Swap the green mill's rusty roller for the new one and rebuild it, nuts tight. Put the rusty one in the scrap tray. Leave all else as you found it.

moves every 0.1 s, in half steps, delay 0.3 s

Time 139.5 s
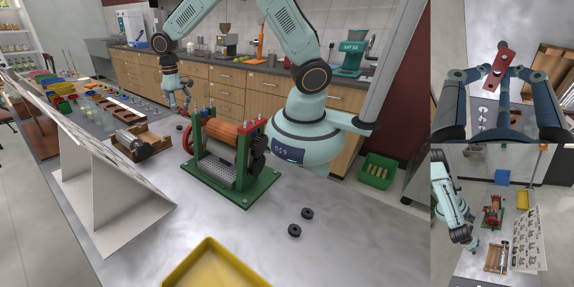C531 R459580449508600499413506451019t500470647i514506643m499507645e524469437

R502526500t500514495i500496500m502491497
R502514500t500505499i500499500m500496499
R500504500t500499500i501500500m499500500
Rt500497500i503501500m497501500
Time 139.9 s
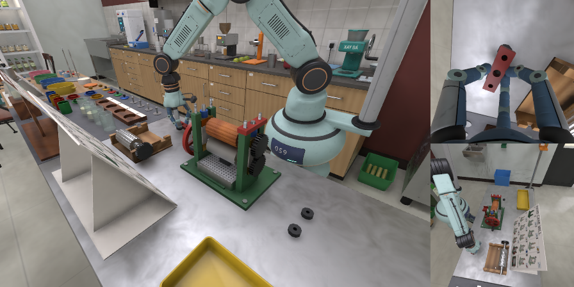C531 R458594449509600498421506439019t500470647i514506643m499507645e517475438

Rt500495500i505502500m495502500
Rt500495499i508505501m480507500
Rt500498499i506505502m474508500
R500498500t500503499i505504502m482505501
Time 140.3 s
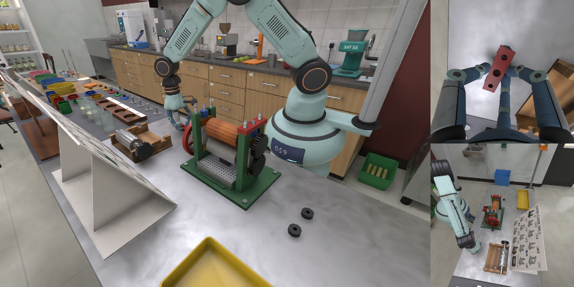C531 R459596449509600498421506439022t500468647i515507644m499508645e516476438

R500476500t500507500i503503502m492502501
R500448500502504500500t500501500m499499501
R500418500502514500500t500503499i495498498m506496498
R500398500502524500500t500502500i502502500m499500500
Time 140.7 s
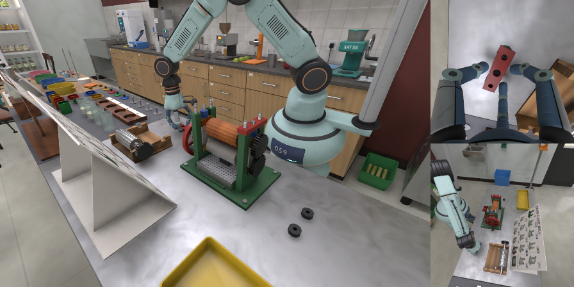C531 R459596449509600498421506439042t500465646i522512645m477515645e516476438

R500384500502528500500
R498380500502530500500t500501501
R498376500504532500500i502501501m498501501
R500378498504532500500
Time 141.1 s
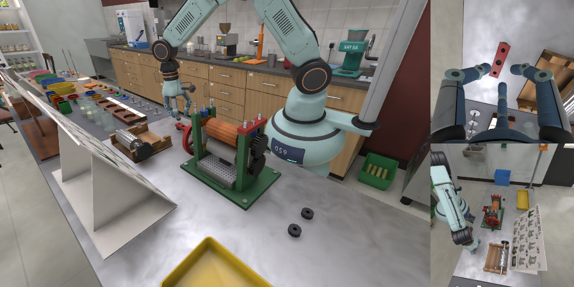C531 R459579449508600499415506447038t500470646i522512645m479513645e524469437

R512388485502534500500
R524402467502536500500
R544436437502536502500
R561470411502536502500
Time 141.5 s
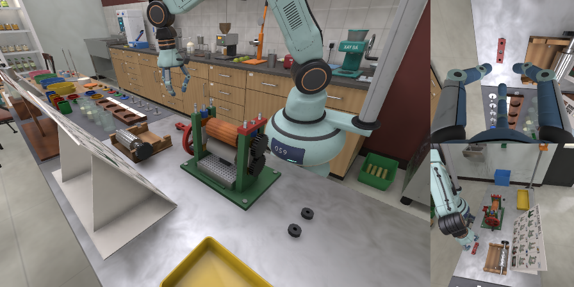C531 R459553449506600499405506469043t500471647i526515647m475515646e535461436

R570490402502534500500
R570498400502532500500
R573500398502532500500
R573500398500532500500
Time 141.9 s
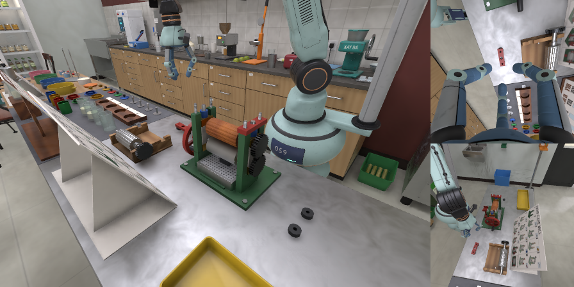C531 R468538436504600499400504496043t500471647i526515647m475515647e549455432

R573500398500532500500
R571500398500530500500
R570500400500530502500
R573502396500532502500
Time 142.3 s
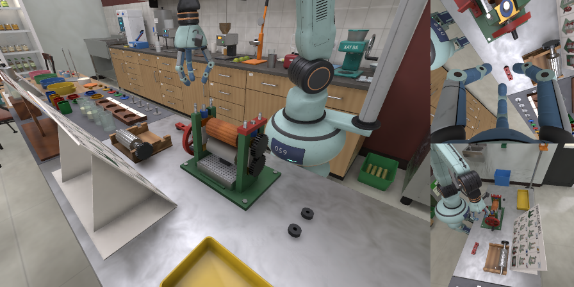C531 R483538414503600500402503520043t500471647i526515647m475515647e563451429

R573502398498532500500
R573502398498532500500
R571500398500532502500
R568500403498528502500
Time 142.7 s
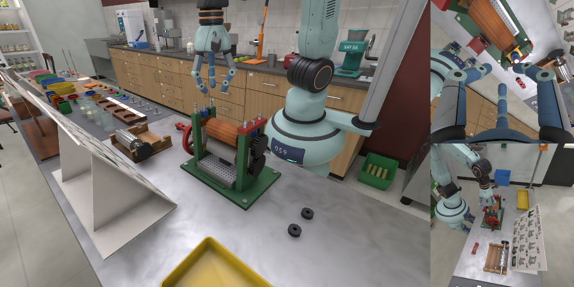C531 R499538392501600501410500543043t500471647i526515647m475515647e571449430

R551502426498522500500
R536502448498516500500
R517502472498508500500
hold
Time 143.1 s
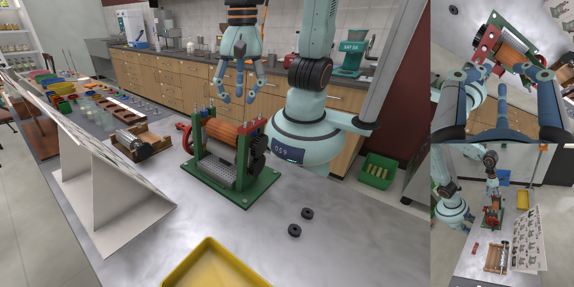C531 R514538371500600501422499563043t500471647i526515647m475515647e571449430

R500500498
hold
hold
R500518500
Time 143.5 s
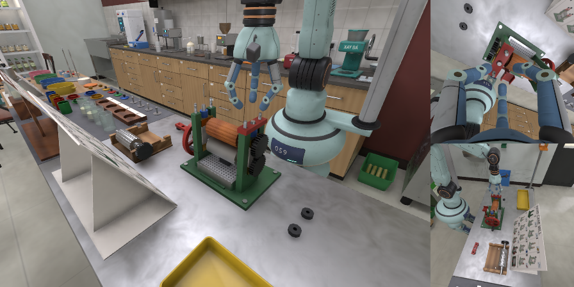C531 R519538364499600500427499568043t500471647i526515647m475515647e570450428

R502536500
R502544500
R502544502
R500540502
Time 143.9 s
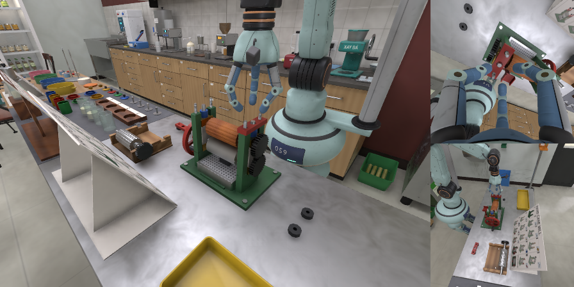C531 R519541364500600500427500568043t500471647i526515647m475515647e570450428

R500532500
R500520500
hold
hold
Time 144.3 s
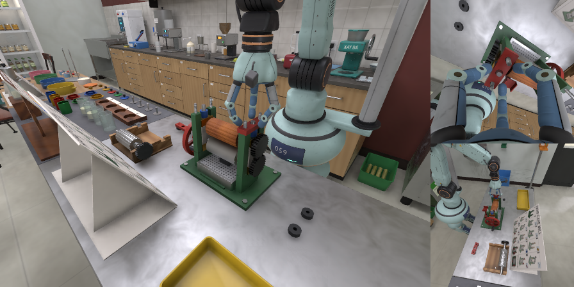C531 R519550364500600500427500568043t500471647i526515647m475515647e568450425

Rt500505500i495497500m504497500
hold
Rt500506500i495497500m504497500
Rt500500499i500500499m505497500
Rt500500499
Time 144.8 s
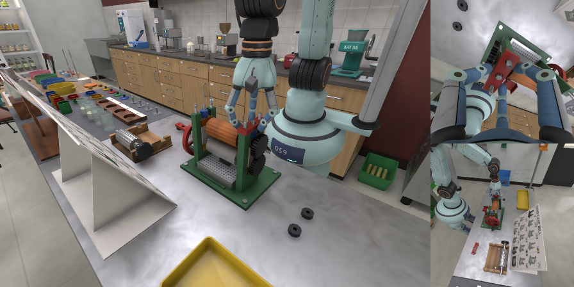C531 R519551364500600500427500568041t500472647i525514647m475514647e567451425

Rm505496499
Rm505496499
Rm505496499
Ri501500500m505496499
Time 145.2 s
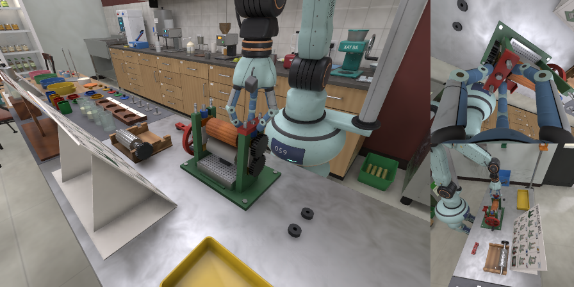C531 R519551364500600500427500568036t500473647i522514646m479513647e567451425

Rm505495499
Rm505495499
Rm505494499
Rm506494499
Rm506494499
Rm507493498
Rt500501500m507492498
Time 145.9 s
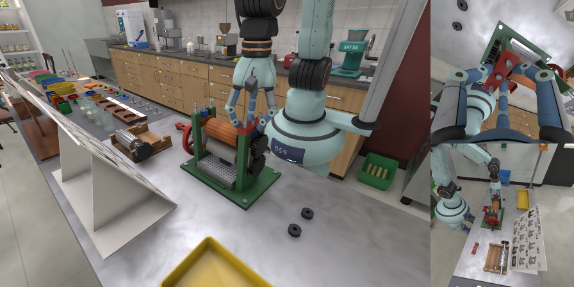C531 R519551364500600500427500568034t500473647i524514646m484512648e567451425

Rm507492498
Rm508492498
Rm508491497
Rt500504499i497498499m507491495
Rt500509497i491495497m513488491
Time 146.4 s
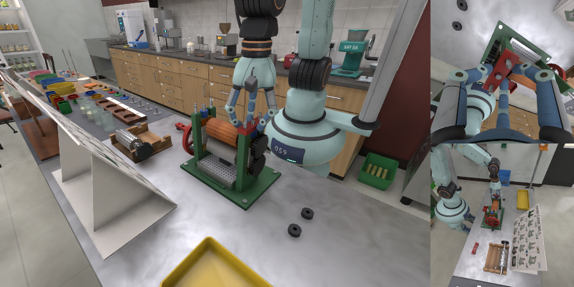C531 R519551364500600500427500568032t500472647i524514646m488511649e567451425

Rt500514495i485491494m518485487
R500496496t500514494i487492494m518484487
R500478498t500515494m514483489
R502460498t500516494i496492497m509483491
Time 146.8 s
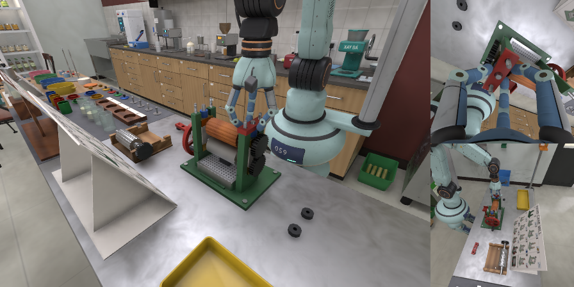C531 R519551364500600500427500568027t500473647i521512645m492511648e567451425

R502454498t500515494i498492498m508482491
R502458498m507482492
R500472498500500498500
R500488498m504482493
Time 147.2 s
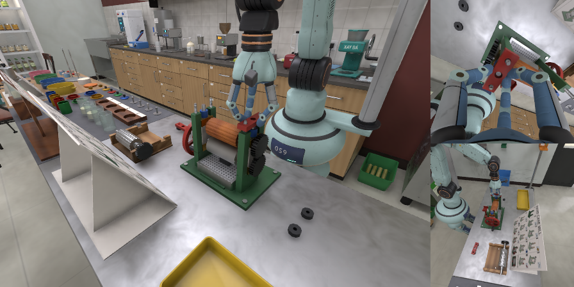C531 R519547364500600500427500568020t500474647i513511643m499510646e568450426

R500496500m502482494
hold
hold
Rt500517493i498494498m501481494
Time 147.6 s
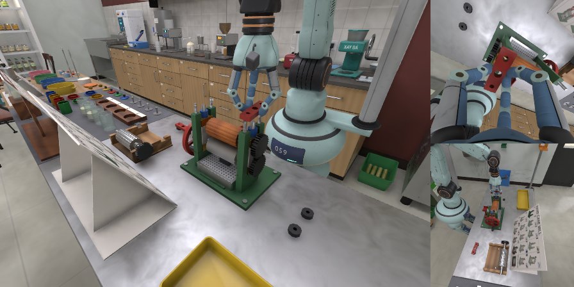C531 R519541364500600500427500568019t500473647i514508643m500509645e569450427

hold
Rt500518493i499495499
R502496498
R510488487
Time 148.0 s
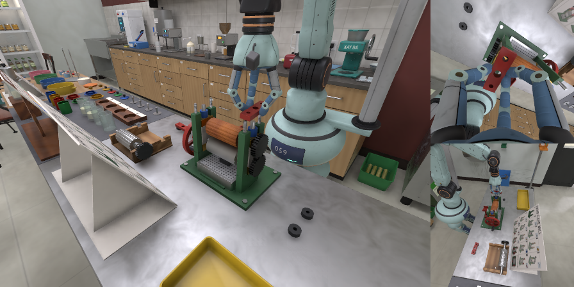C531 R519541364501600500427500568019t500472647i514508643m499508645e569450427

R523480473498502500500i500494499m501482495
R547486447
R567494425498504500500
R579502413498504500500
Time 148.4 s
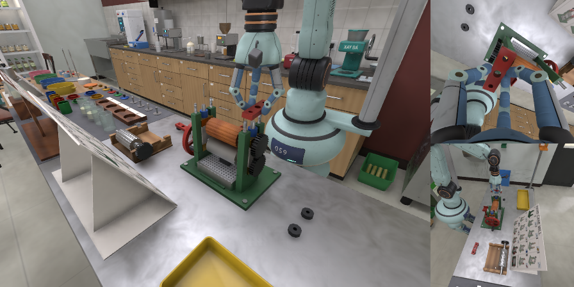C531 R521540362501600500427500568019t500471647i514507643m499508645e569450427

R581510409496504498500
R574538420496504498500
R562568433496506498500
R537596458494506497500t500519492i501493499m500483495
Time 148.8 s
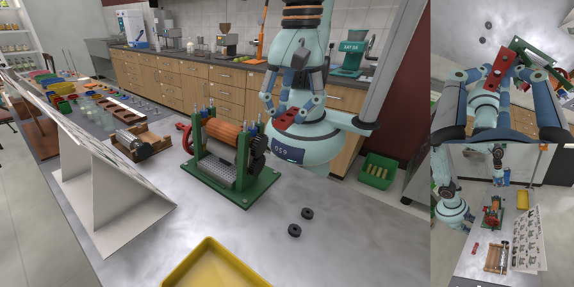C531 R535539345500600499429501570019t500471647i515507643m500507645e568451423

R516614482
R504622497496504498500
R500624500496504498500
R498622502496504500500
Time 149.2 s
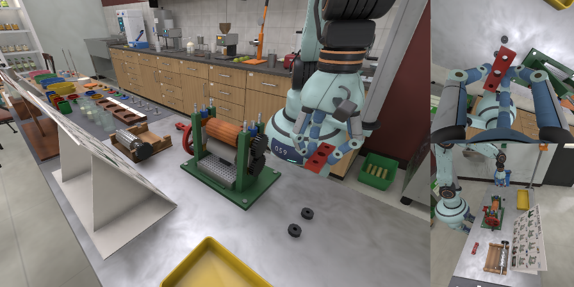C531 R546556333501600497432503573019t500471647i515507644m500507645e566455411

R498614502496504500500
R498590502
R500562504496502500500
R500540502
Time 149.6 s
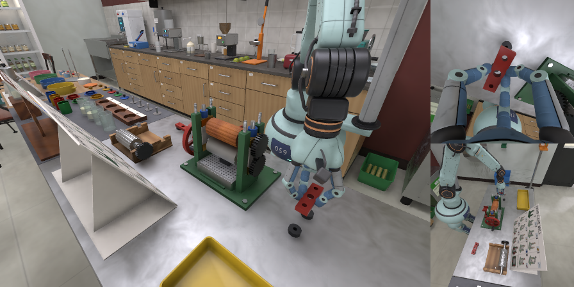C531 R546582332502600495434505575019t500471647i515507644m500507645e563461399

R500528502t500515495i499496499m502491497
R498516502t500505498i500498499m500496499
Rt500499500i501500500m499500500
R500500500t500497500i503501500m497501500
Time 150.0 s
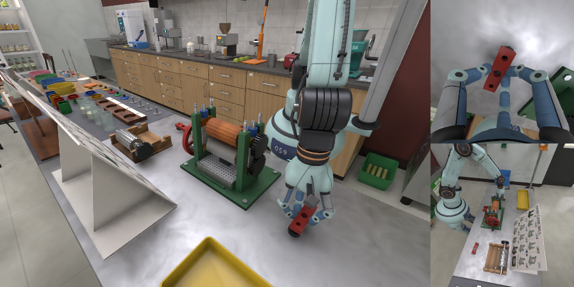C531 R546595332503600493435507575019t500471647i515507644m500507645e560467391

Rt500495500i505502501m495502500
Rt500495499i509506502m479508501
Rt500498499m474510500
Rt500504500i504504502m480505501
